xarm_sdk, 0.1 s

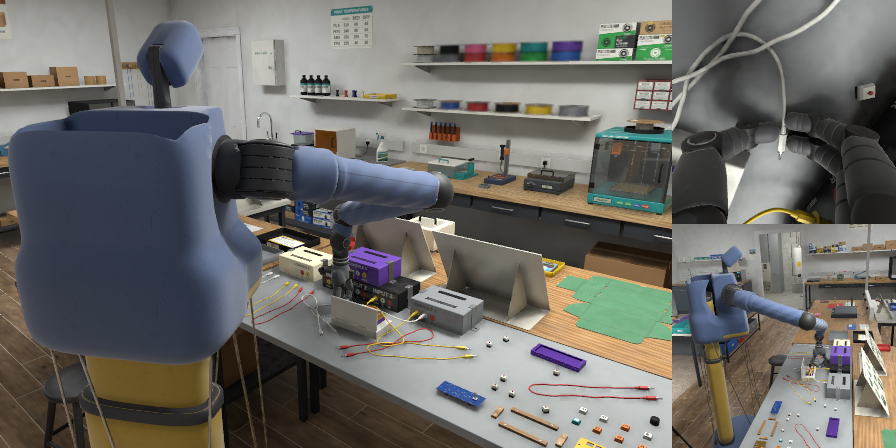R 696 -291 2, 0 0 -100, 99 -12 0, 6, tips 0 -16 158, 15 10 160, -15 13 160. Base. Camera -1071 -642 890, 93 19 -30, 20 -98 -1
arm.set_servo_cartesian([696.2, -291.2, 1.7, 179.8, 0.3, 83.2])
arm.set_gripper_position(31)
arm.move_thumb(0.0, -16.5, 157.9)
arm.move_index(15.2, 9.7, 159.6)
arm.move_middle(-15.2, 13.5, 159.6)
base.move(0.0, 0.0, 0.0)

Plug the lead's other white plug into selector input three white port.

arm.set_servo_cartesian([695.2, -291.2, 0.1, 179.9, 0.3, 83.2])
arm.set_gripper_position(27)
arm.move_thumb(0.0, -17.0, 158.2)
arm.move_index(15.2, 5.8, 160.2)
arm.move_middle(-15.2, 14.5, 159.9)
